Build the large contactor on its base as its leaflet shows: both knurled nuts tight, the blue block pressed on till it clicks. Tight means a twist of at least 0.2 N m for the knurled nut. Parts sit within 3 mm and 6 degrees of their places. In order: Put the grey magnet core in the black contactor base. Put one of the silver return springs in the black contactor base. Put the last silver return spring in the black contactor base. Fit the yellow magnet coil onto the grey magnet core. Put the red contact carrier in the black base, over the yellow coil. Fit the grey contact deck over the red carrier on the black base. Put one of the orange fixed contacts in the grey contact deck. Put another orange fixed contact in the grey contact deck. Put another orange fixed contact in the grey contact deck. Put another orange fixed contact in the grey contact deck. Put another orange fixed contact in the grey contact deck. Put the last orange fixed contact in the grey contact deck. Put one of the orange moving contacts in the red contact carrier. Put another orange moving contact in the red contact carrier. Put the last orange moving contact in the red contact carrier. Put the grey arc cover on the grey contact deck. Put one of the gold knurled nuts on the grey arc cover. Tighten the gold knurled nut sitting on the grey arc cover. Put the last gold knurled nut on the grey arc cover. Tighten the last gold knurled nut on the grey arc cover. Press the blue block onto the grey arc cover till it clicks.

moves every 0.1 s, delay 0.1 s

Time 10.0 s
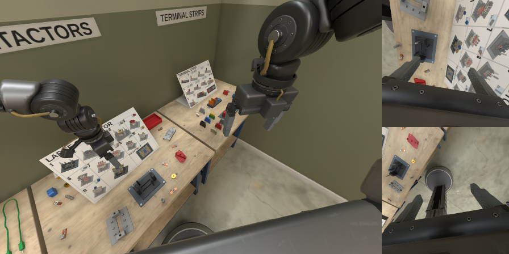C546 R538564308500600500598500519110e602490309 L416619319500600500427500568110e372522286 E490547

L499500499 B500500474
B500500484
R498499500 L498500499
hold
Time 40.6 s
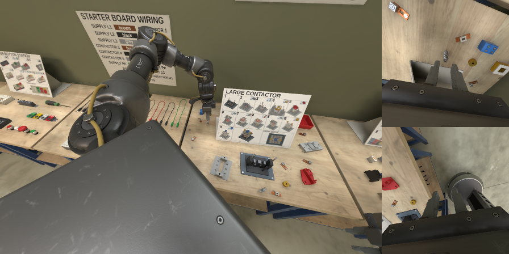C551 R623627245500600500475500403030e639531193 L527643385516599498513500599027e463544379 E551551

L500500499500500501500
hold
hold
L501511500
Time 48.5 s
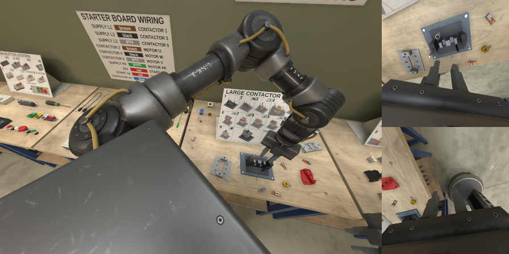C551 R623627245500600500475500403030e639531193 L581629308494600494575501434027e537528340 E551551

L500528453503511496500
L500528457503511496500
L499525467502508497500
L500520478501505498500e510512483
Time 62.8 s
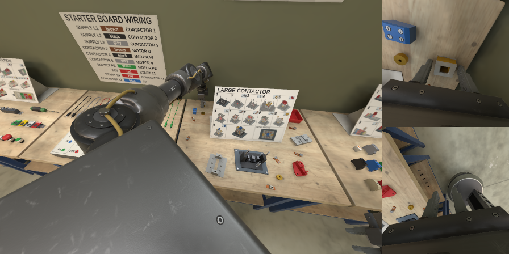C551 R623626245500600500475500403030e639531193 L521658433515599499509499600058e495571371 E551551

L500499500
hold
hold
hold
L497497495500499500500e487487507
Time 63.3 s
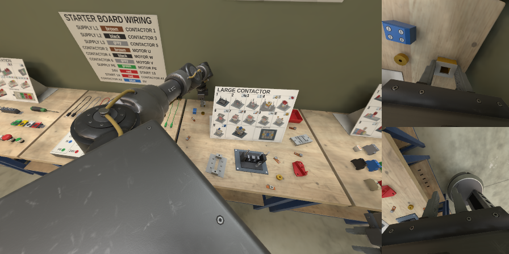C551 R623626245500600500475500403030e639531193 L521658433515599499509499600041e495571371 E551551

L494490485e464471518
L492482475e444462522
L490479466499501500500e438467516
L489481460e443475510
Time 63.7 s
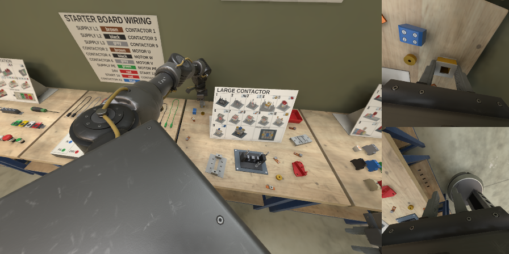C551 R623627245499600500475500403030e639531193 L519656428515599500508499600041e481562377 E551551

L490483453499501500500
L491482447
L492483443
L494484441
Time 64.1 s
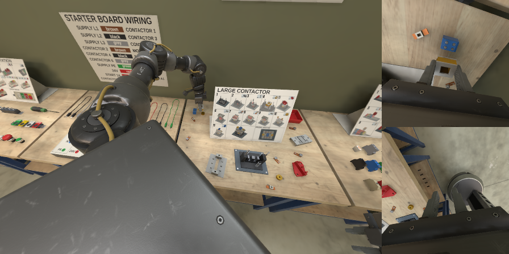C551 R623627245500600500475500403030e639531193 L515647407515599500509499600041e454552379 E551551

L498485442
L501484441499501500500e487492499
L506484442e498491500
L511484443
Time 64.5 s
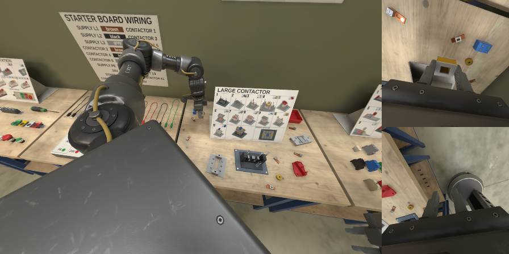C551 R623627245500600500475500403030e640531193 L515641386515599500510499599041e449551378 E551551

L516484444
L521484446
L526483448
L530483451e549487500
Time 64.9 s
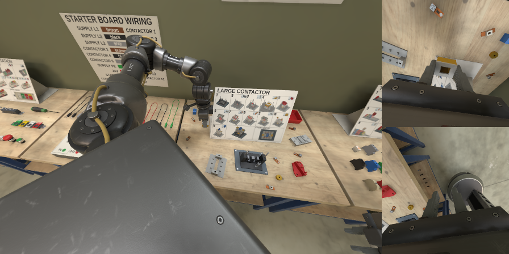C551 R623627245500600500475500403030e640532193 L522635364515599500510499599041e455548379 E551551

L535482454499501501500e555484498
L538483457e559478493
L543483460e561474488
L544485464e560479483
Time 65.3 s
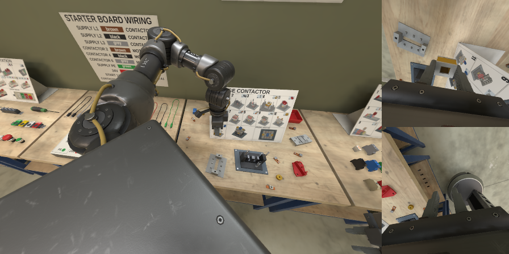C551 R623627245500600500475500403030e639531193 L538626343515599499511500599041e484539377 E551551

L548485468e556487481
L550488470e553490478
L552494473500501499500
L553498476500501499500
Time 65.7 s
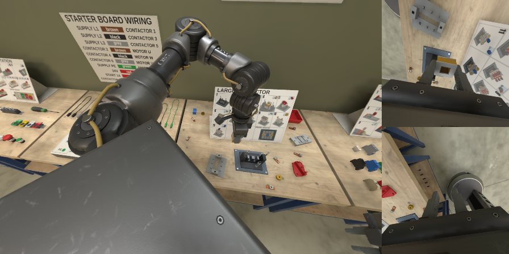C551 R623627245500600500475500403030e639531193 L555621332514599498511500599041e501535370 E551551

L550509479
L543521483
L530535490
L515547496e515531492
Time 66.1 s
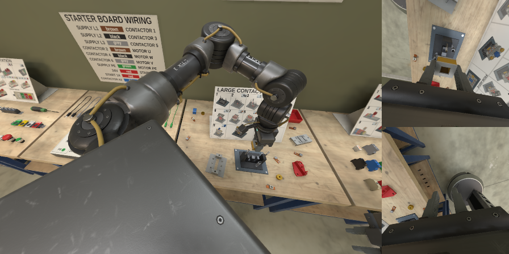C551 R623626245500600500475500403030e639531193 L577626322514599498512500599041e523540358 E551551

L503547500e507534497
L499538502e502531499
L498523501
L499509500
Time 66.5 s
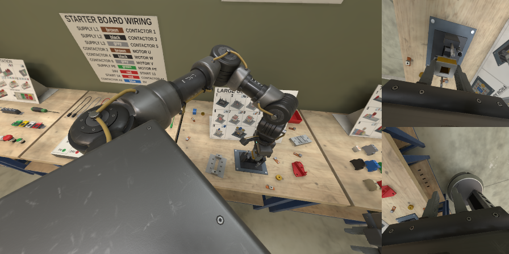C551 R623627245500600500475500403030e639531193 L580644322515599498512500599041e525553357 E551551

hold
hold
hold
L499504501
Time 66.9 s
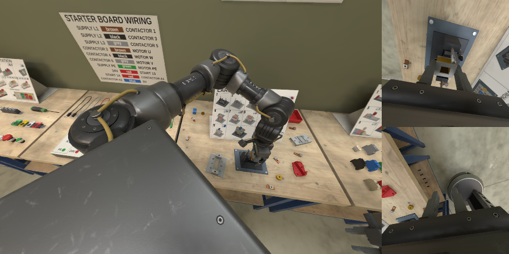C551 R623627245500600500475500403030e639531193 L580645322515599498512500599041e525553357 E551551

L499508502500501500500
L499512501
L500515500
L500517500
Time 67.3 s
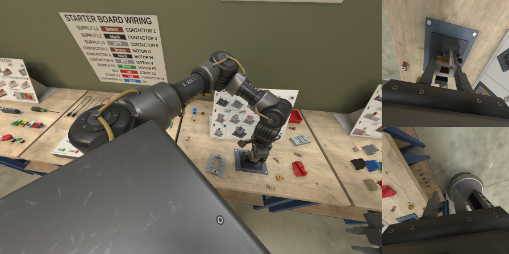C551 R623627245500600500475500403030e639531193 L579647322515599498513500599041e525555357 E551551

L500515500
L499509500
hold
hold
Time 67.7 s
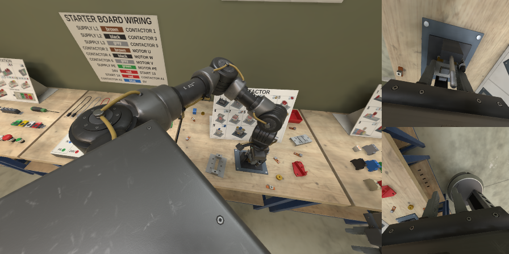C551 R623627245500600500475500403030e639531193 L579653322515599498513500599041e525559357 E551551

L500502500
L501504500
hold
hold
hold
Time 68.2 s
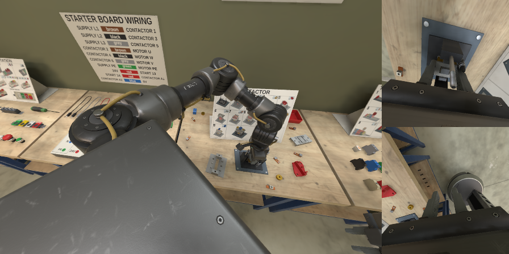C551 R623627245500600500475500403030e640531193 L580653322515599498513500599041e525559357 E551551

R503498510500505501497 L500504500500500500510
R506496522500511501500 L500502500500500500509
R509501538501519502500 L501491500
R511507549501524503500 L501475501
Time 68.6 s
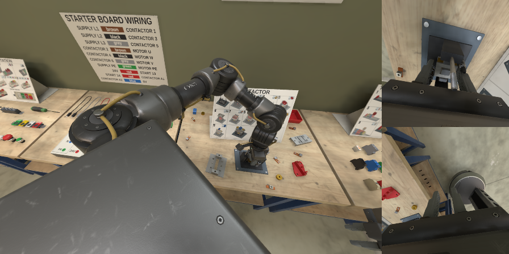C551 R624626251499600500466500406027e639532199 L579654322515599498513500599051e525559357 E551551

R511512555502527503500 L499460501e497470505
R512514555502528502500 L496452502
R512515555503528502500 L489451506500500501500
R513515555503528502500 L479456513500501502500
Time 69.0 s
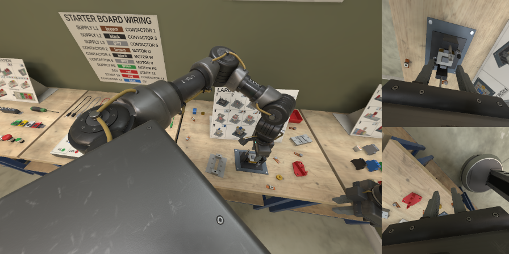C551 R629630270495600503436499423027e636537212 L579639322515599498513500599050e524549358 E551551

R513516556504527501500 L468467520500502503500
R513516557504527501500 L460478526500503504500e467473519
R513517555504527501500 L455488528500503504500e464473518
R513518551503526500500 L454493529501503504500
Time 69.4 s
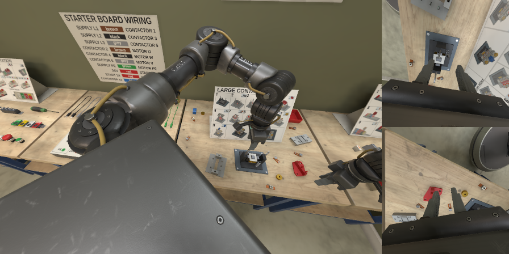C551 R634636293494599509412499453027e630546230 L567625330512599498515500599050e513538365 E551551

R511518541503521500500 L453497529501503504500
R507516528502514499500 L454499529501503504500
R504510513501507499500 L454500529500503504500
L454501528500503504500
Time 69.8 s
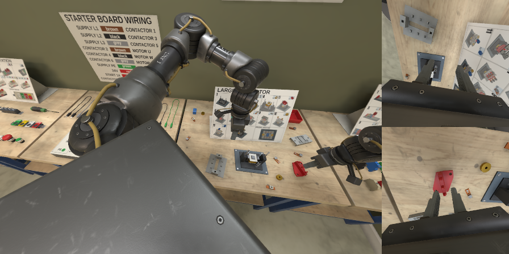C551 R638644311497599514402500482027e617556247 L546623343506600499520500598050e491533374 E551551

R501500500 L455502527501502504500e457499511
L457504526501502503500e460496507
L466506521501502503500e470493504
L476508515e480497502
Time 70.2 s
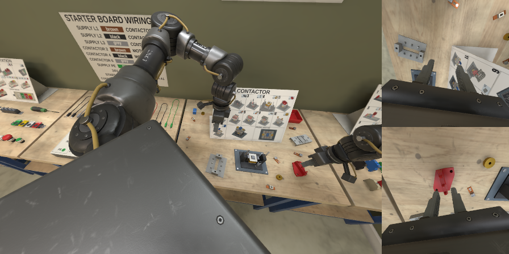C551 R638645312497599514401500483027e617556248 L529624353502600499523500597050e477533377 E551551

L489505508
L497502502
hold
hold
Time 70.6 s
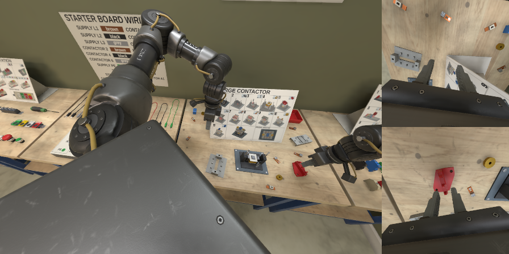C551 R638645312498599514401500483027e617556247 L523626357500600500524500597050e472533378 E551551

hold
hold
R502508500
R503518500501501500500
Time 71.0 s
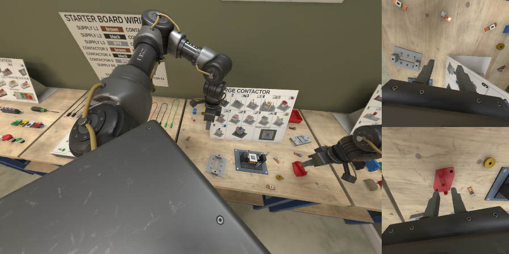C551 R638645312498599514401500483027e617556247 L523626357500600500524500597050e472533378 E551551

R502525500
R501526499
R500521500
R500514500
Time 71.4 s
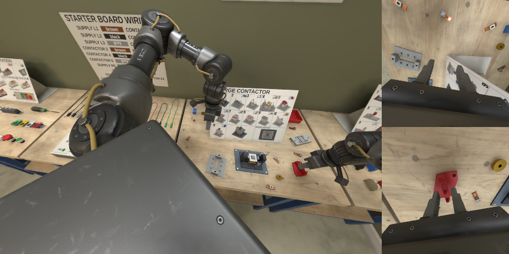C551 R639653312498599515401500484027e615562249 L523626357500600500524500597050e472532378 E551551

R500507500
hold
hold
hold
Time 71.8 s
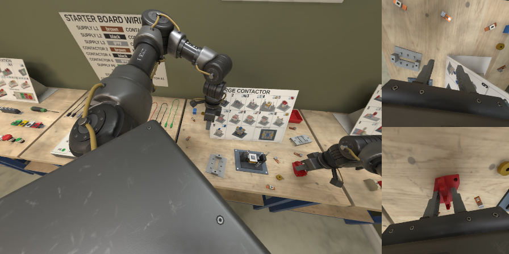C551 R639657312498599515401500484027e614565250 L523626357500600500524500597050e472533378 E551551

R500500500500500500482
hold
hold
hold
hold
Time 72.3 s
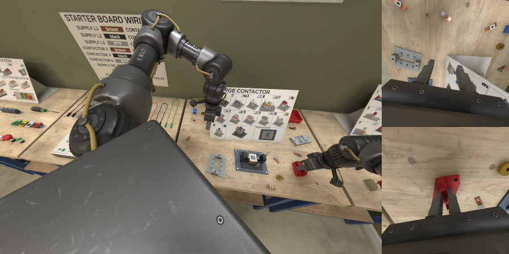C551 R639657312498599515401500484012e614565250 L523626357500600500524500597050e472532378 E551551

hold
R500497500500499500497
R498487500
R495474501500497500500
R485463503500491500500
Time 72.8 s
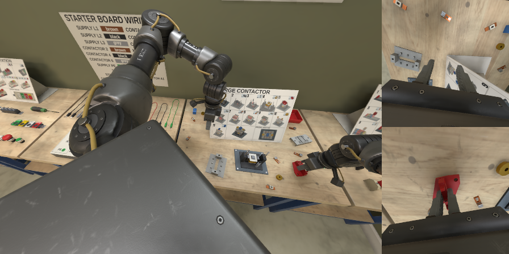C551 R639655312498599515401500483011e614564249 L523627357500600500524500597050e472532378 E551551

R474458505500483500500
R462460507500477500500
R455467508500473500500
R451471509500471501500
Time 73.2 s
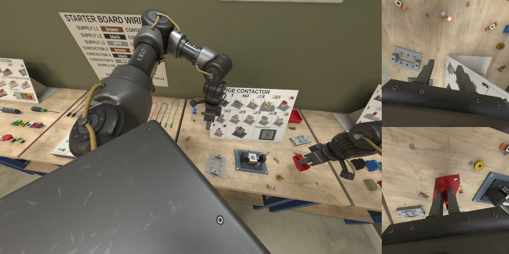C551 R629640314495599514407501463011e618551247 L523626357500600500524500597050e472533378 E551551

R451473509499470501500
R452473508499470500500
R451473509500470500500
R451473509500470501500
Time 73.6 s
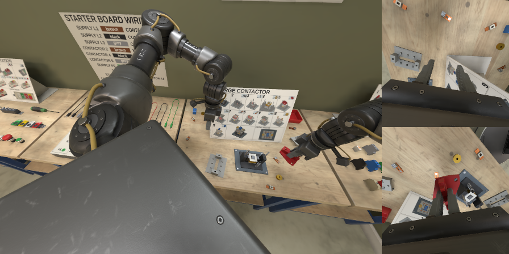C551 R609628317490599510431500428011e614541251 L523626357500600500524500597050e472532378 E551551

R452475508499470501500
R453480508499471500500
R457489508500473500500
R468507506500480500500
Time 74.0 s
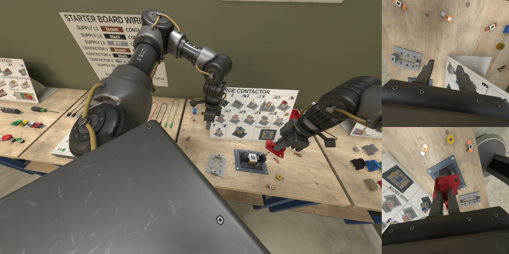C551 R589618320486599504467500406011e605531258 L523626357500600500524500597050e472532378 E551551

R480524503500487501500
R491540501
R498547500
R500543499500500500500
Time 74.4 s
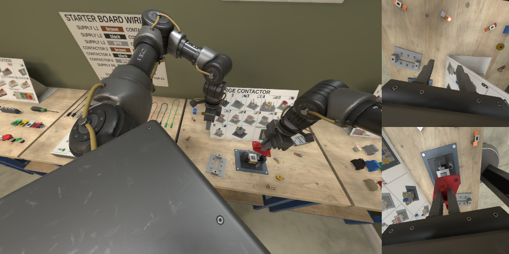C551 R579626322485599501488500401011e599536263 L523626357500600500524500597050e472533378 E551551

R500531500
R499516500
hold
hold
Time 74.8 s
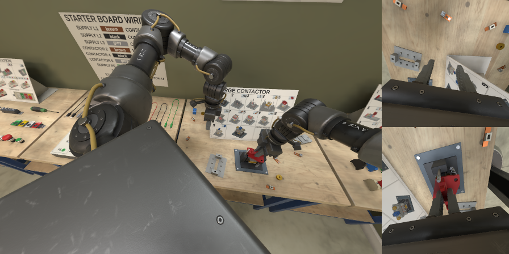C551 R579640322485599501488499401011e598545264 L523626357500600500524500597050e472532378 E551551

hold
hold
hold
R501500500
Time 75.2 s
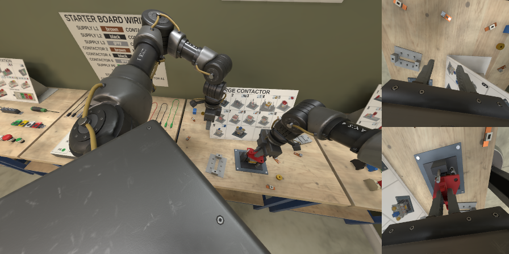C551 R579640322485599501488500401011e598545264 L523626357500600500524500597050e472532378 E551551

R503502500501500500500
R502505500
R501507500
R500508500
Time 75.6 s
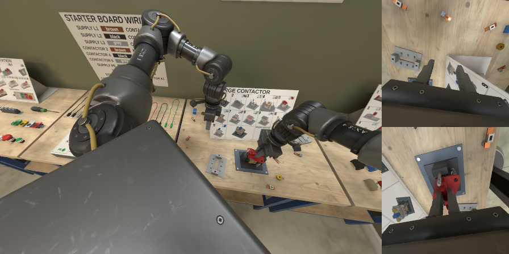C551 R580642322485599502488500401011e598547264 L523626357500600500524500597050e472533378 E551551

R500508500
R500505500
R500502500
hold
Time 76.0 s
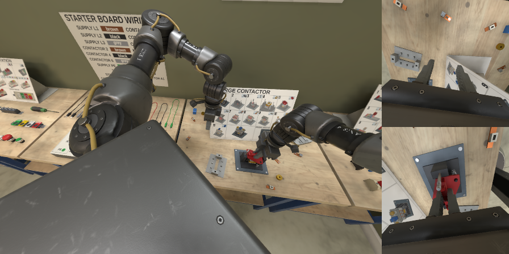C551 R580644322485599502488500401011e598548264 L523626357500600500524500597050e472533378 E551551

hold
R500500500500500499519 L501498495500507500540
R500498500 L503497489500514500540
R501488499 L505501481500522500540
R502475497 L506507475500528500540
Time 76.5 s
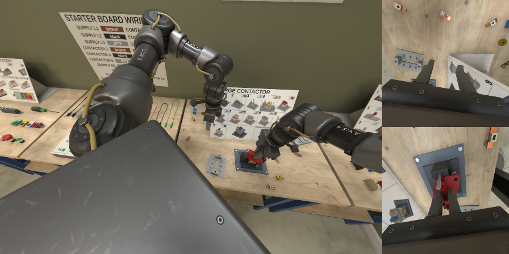C551 R580644322486599502488500401021e598548264 L524626355500600500533500594056e473532377 E551551

R506463489500501500500 L506511471500533500536
R511460479 L506513470500533500500e528504495
R517465468500502499500 L507514470500534500500
R522475459499502498500 L507514470500534500500
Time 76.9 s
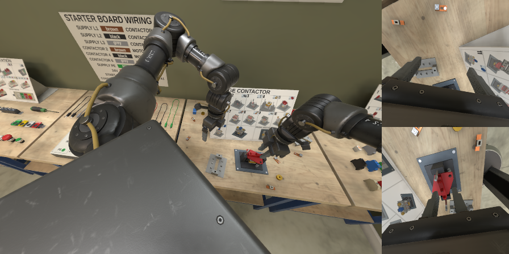C551 R582631318486599502487500401030e604538259 L526630344500600500570500571106e483534376 E551551

R526485454499502497500 L507515470500534500500
R526492453499502498500 L507516470500533500500
R526496452499502498500 L506516471500533500500
R526498451499502498500 L506517471500534500500
